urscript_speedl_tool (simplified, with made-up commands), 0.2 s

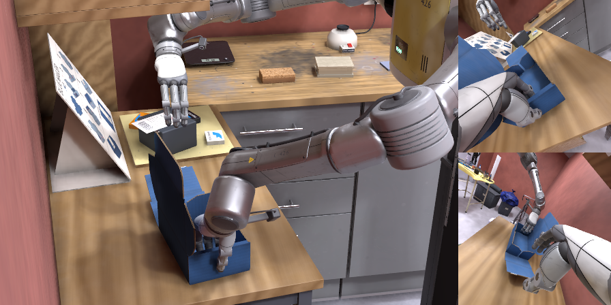R -121 724 1522, 3 97 -26, 11 -26 -96, 69, tips 12 8 134, 25 93 136, 6 94 135, -11 95 131. L -28 875 1162, 0 100 0, 35 0 -94, 3, tips 17 -42 133, 25 -62 135, 7 -62 134, -11 -62 131. Base. Camera 911, 0 47 88, 100 1 0

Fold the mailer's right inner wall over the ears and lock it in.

right: speedl(in_tool([0.000, 0.000, 0.000, 0.00, 0.00, 0.00]), a=5)
right: rq_move(85)
right: set_thumb([0.000, 0.000, 0.000])
right: set_index([0.000, 0.000, 0.000])
right: set_middle([0.000, 0.000, 0.000])
right: set_ring([0.000, 0.000, 0.000])
left: speedl(in_tool([0.047, 0.006, -0.001, 0.00, 0.00, 0.00]), a=5)
left: rq_move(255)
left: set_thumb([0.000, 0.001, 0.000])
left: set_index([0.000, 0.000, 0.000])
left: set_middle([0.000, 0.000, 0.000])
left: set_ring([0.000, 0.000, 0.000])
set_base([0.053, 0.005, 0.00])
